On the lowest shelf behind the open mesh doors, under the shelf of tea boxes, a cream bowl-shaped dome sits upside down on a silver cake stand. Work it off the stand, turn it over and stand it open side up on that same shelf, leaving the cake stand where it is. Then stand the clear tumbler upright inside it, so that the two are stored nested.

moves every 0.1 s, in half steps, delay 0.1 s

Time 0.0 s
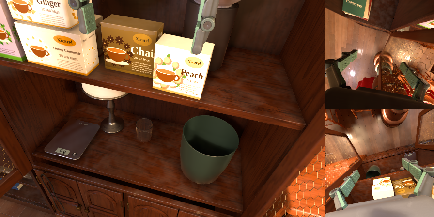C540 R493529318500600500403500524138e414480278 L326529359500600500597500477138e265486302

hold
R500502500e499510506 L500502500e499508506
R500512500e496530522 L500510500e495528515
R500524500e493554535 L500524502e491550525
R500538502e492576543 L500538502e490568533
R499548504e493590548 L501550504e490582535
R500560502e495598550 L500560502e489592537
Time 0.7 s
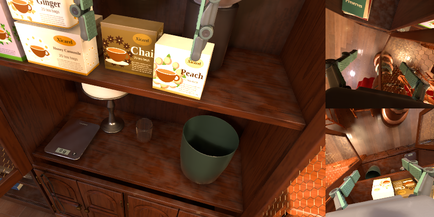C540 R493532318500600500403500524138e413487283 L326532360500600500597500477138e263492305

R502570500e495604552 L500568502e489596539
R502570502498500500500e496600546 L500570500498500500500e490592535
R500566502e499592540 L500564500e492586531
R500562502e501588537 L500562500e495584530
R500560500e502586535 L500560498e495584530
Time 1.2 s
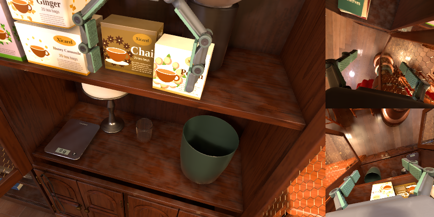C540 R493545319500600500403500524138e412507292 L326545360500600500597500477138e261510312

R500560498e504586535 L500560500e497582530
R500564500e503588537 L502564500e497584530
R500562500e503588537 L502562500e497584530
R500562500e505586538 L500562500e497582530
R500560500e506582536 L500558500e497576526
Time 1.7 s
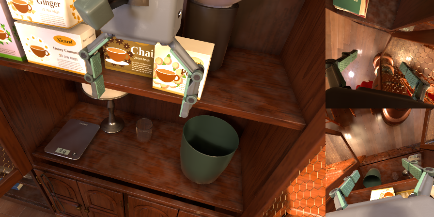C540 R493558319500600500403500524138e412525300 L326558360500600500597500477138e260528318

R500558500e506582534 L500558500e498570524
R500560498e508584536 L500558498e496566520
R500558498e508582534 L500556498e495562517
R500560498e508580534 L498560498e493562517
R500556498e507572530 L498558498e493558515
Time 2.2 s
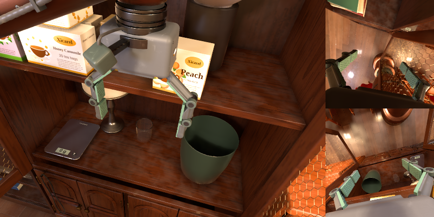C540 R493570319500600500403501524138e412542307 L326570360500600500597500477138e258542322

R498556498e503566527 L498556498e495558515
R498556498e502562525 L500554498e495558515
R499552496e502558525 L500552498e495558515
R499546496e502552521 L501546496e497554516
R499532496e503540517 L499534496500500500500e498544512
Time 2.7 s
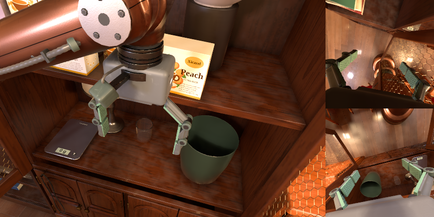C540 R493582319500600500403500524138e413556313 L326582360500600500597500477138e257554325

R499520496502500500500 L497520493e499526506
R499508496 L499506494e499514504
R501502496 L499500496
hold
hold
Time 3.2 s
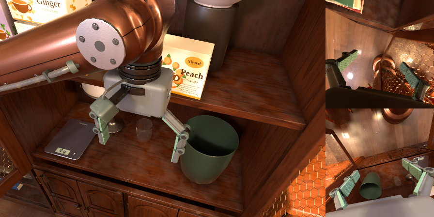C540 R493586318500600501403500524138e413561315 L326586359501600500597499477138e256560326

hold
hold
R530500493494490491489e500482490 L500500498
R561500489486482479479e499468482
R592502486476470467500e495458475
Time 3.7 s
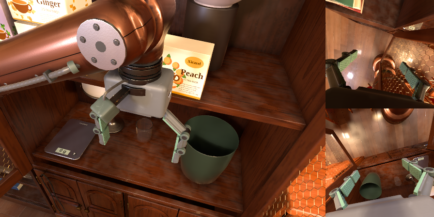C540 R493586318500600500403500524138e413560315 L326586359500600500597500477138e256560327

R606502487469464458473e490486490
R606502489464462451500e484518509
R599504492461464448478e473552526
R586504496459466448500
R574504497457468447486
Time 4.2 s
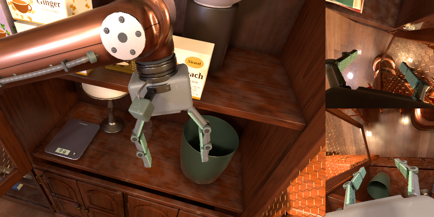C540 R513587315529594483404529497098e412558313 L326586359500600500597500477138e256560327

R564502497457472447500 L500498498502500500500
R555504498455474447482
R549504501453476449500 L500500500
R544504504451478448483e447610523
R540504505451480448500
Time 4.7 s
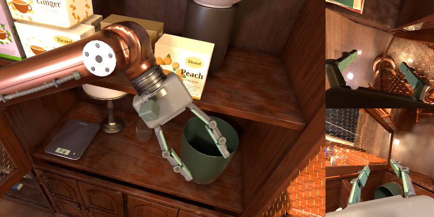C540 R525588315561573469421553470076e403576320 L326586359500600500597500477138e256560327

R537506507451482448483
R533506508450482450500
R531508510448484452500
R526506511446486451500
R522508514444488453500
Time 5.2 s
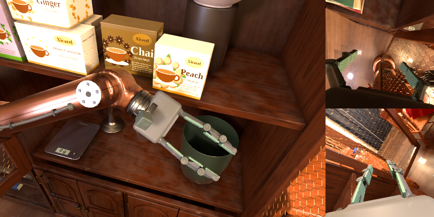C540 R534589317587530460450560438052e395600323 L326586359500600500597500477138e256560327

R519510518443488455500
R516512521441490457500
R510512524439492456500
R505516527437494458500
R498518534432496459500
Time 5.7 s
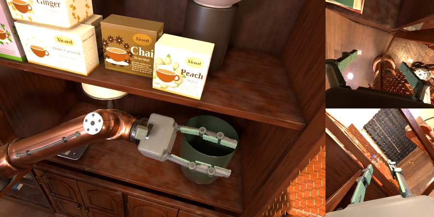C540 R538591320592486464473542413052e395629321 L326586359500600501597500477138e256560326

R491520539430500461500
R482520543428502462500
R475522548425506464500e542642426
R464524554423506465500
R453524558421508465500
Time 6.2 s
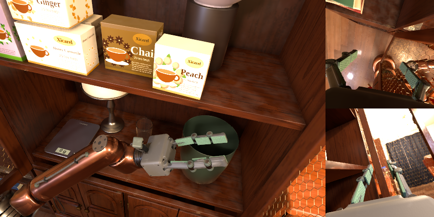C540 R536594327585452479480507402052e403660310 L326586359500600500597500477138e256560326

R442526562421510467500
R433526565421512467500
R425526567421512465500
R418524570421510465500
R414522570421508465500
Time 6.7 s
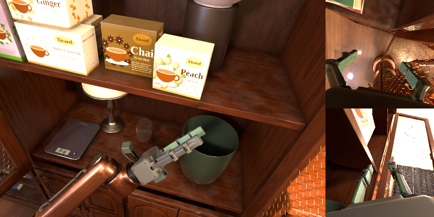C540 R524600341570429511468456416052e407681293 L326586359500600500597500477138e256560327

R410520571423508465500
R406518568423506463500
R402518569425506464500
R400516567426504462500
R398514567426502462500
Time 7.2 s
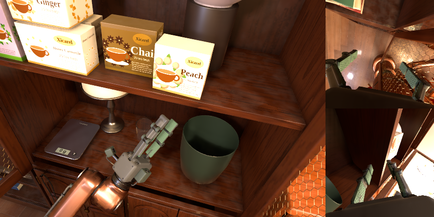C540 R506605355554431548450428452052e408693277 L326586359500600500597500477138e256560327

R396512566426500462500
R396512568426500460500
R392510568428498458500e600520466
R388510569429498456500e615508483
R384506568429496456500
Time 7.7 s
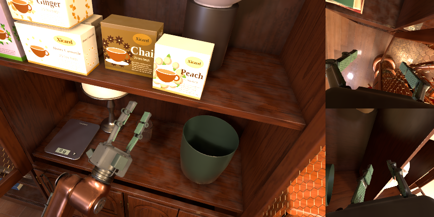C540 R485608369540452578431429491052e418699267 L326586359500600500597500477138e256560327

R379506569429496454500
R375502571430496450500
R369500571431494447500
R365496573429494442500
R365494573431492443500
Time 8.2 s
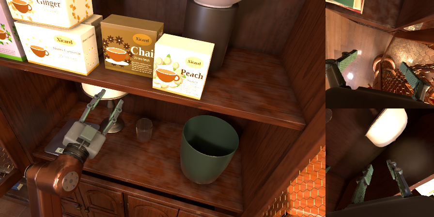C540 R463609382529481594413453517052e439694274 L326586359500600501597500477138e256560327

R381492561442492449500
R404492547455494459500
R440494528472494475500
hold
R491498504494498497500
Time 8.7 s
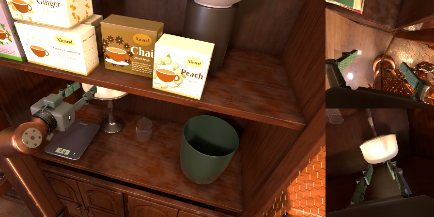C540 R438608396524512596403498524052e444677295 L326586359500600501597500477138e256560327

hold
hold
hold
hold
R508482534511500498500e514494503
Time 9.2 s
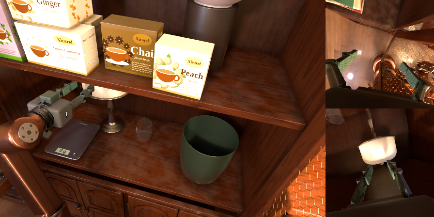C540 R437608396523514596403500524052e444676297 L326586359500600500597500477138e256560327

R517466572521500494500
R526458602528500493500
R528464611526498493500
R526474611519498495500
R527484609
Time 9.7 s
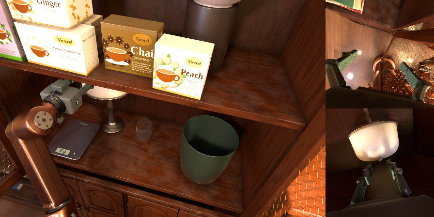C540 R440602412524501597403500524052e446672299 L326586359500600501597500477138e256560327

R527494609506500499500
R526498602e495456536
R522502591e496458532
R518502577
R515504564
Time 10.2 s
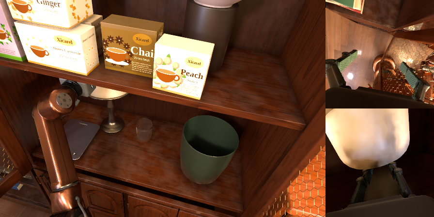C540 R445601432524497597403500524052e446664306 L326586359500600501597500477138e256560327

R513502553
R510502536
hold
R501500506
R500498500502500500460
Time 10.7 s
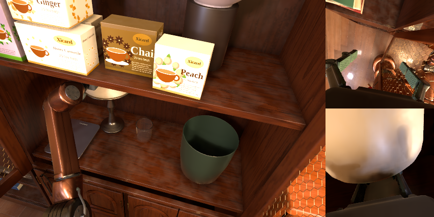C540 R448602442524497597403500524052e444659310 L326586359500600501597500477138e256560327

R500498500500500500460
R500500500500500500460
R500500498500500500460
R498500500500500500462
hold
